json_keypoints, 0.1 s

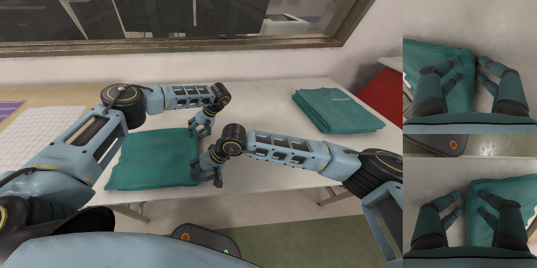R 330 79 24, -14 38 -91, -32 86 41, 29, tips 18 -23 131, 19 23 131, -19 23 131, -19 -23 131. L 521 150 24, -14 38 -91, 31 -86 -41, 29, tips 19 22 131, 19 -23 132, -19 -23 131, -19 23 131. Base. Head 15 50. Camera 128 20 510, 62 17 -77, 26 -97 0
{"right": {"points": [346.5, 33.4, 133.5, 337.4, 58.0, 13.8, 321.8, 100.2, 33.8], "thumb": [18.5, -22.8, 130.6], "index": [18.6, 22.6, 131.1], "middle": [-18.6, 22.6, 131.2], "ring": [-18.6, -22.9, 130.9]}, "left": {"points": [537.9, 104.5, 133.3, 528.5, 129.3, 13.8, 513.2, 171.4, 33.8], "thumb": [18.9, 22.4, 130.8], "index": [18.6, -22.9, 131.5], "middle": [-18.6, -22.7, 131.1], "ring": [-18.6, 22.9, 130.8]}, "base": [0.0, 0.0, 0.000], "head": [0.262, 0.873]}

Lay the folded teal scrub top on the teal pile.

{"right": {"points": [345.9, 35.2, 133.0, 335.2, 64.3, 15.5, 322.9, 97.4, 31.2], "thumb": [18.5, -20.8, 130.6], "index": [18.6, 17.6, 130.1], "middle": [-18.6, 17.6, 130.2], "ring": [-18.6, -18.9, 129.9]}, "left": {"points": [537.5, 106.2, 132.7, 526.4, 135.7, 15.3, 514.5, 168.4, 30.9], "thumb": [19.0, 20.4, 129.8], "index": [18.6, -16.9, 129.5], "middle": [-18.6, -17.8, 129.1], "ring": [-18.6, 17.9, 129.8]}, "base": [0.0, 0.1, 0.000], "head": [0.260, 0.872]}
